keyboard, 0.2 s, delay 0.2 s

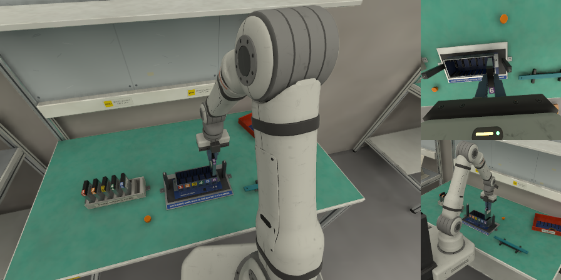R 8 603 475, 0 100 0, 97 0 24, 13. Base. Camera 775, 0 73 68, 100 0 0

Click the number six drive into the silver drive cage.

> f15 x13
